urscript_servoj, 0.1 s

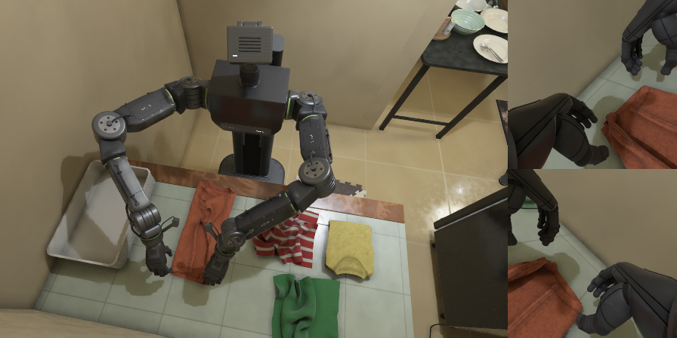R joints 107 42 -122 88 83 -35 45, 634 -179 931, 0 14 -99, 98 21 3, 36, tips 13 15 104, 18 63 105, 3 63 105, -11 64 102, -23 66 92. L joints 103 12 -117 75 79 -40 61, 635 -35 931, -2 -14 -99, -96 28 -2, 36, tips 12 -15 104, 18 -63 105, 3 -64 105, -10 -64 102, -23 -65 92. Torso joints 675. Base. Camera 750 102 1909, -46 -5 -89, -15 99 2
servoj([1.8699, 0.7253, -2.1246, 1.5409, 1.4463, -0.6028, 0.7856]) # right
rq_move(142) # right
set_thumb([0.013, 0.015, 0.104]) # right
set_index([0.018, 0.063, 0.105]) # right
set_middle([0.003, 0.063, 0.105]) # right
set_ring([-0.011, 0.064, 0.102]) # right
set_little([-0.023, 0.066, 0.092]) # right
servoj([1.7954, 0.2102, -2.0339, 1.3169, 1.3761, -0.6989, 1.0730]) # left
rq_move(141) # left
set_thumb([0.012, -0.015, 0.104]) # left
set_index([0.018, -0.063, 0.105]) # left
set_middle([0.003, -0.064, 0.105]) # left
set_ring([-0.010, -0.064, 0.102]) # left
set_little([-0.023, -0.065, 0.092]) # left
set_torso([0.675])
set_base([0.000, 0.000, 0.0000])

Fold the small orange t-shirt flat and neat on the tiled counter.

servoj([1.8476, 0.6998, -2.1189, 1.5016, 1.4616, -0.5970, 0.7680]) # right
set_index([0.018, 0.064, 0.105]) # right
servoj([1.7636, 0.1850, -2.0248, 1.2447, 1.4018, -0.6904, 1.0180]) # left
rq_move(140) # left
set_thumb([0.013, -0.015, 0.104]) # left
set_index([0.018, -0.064, 0.106]) # left
set_middle([0.003, -0.064, 0.106]) # left
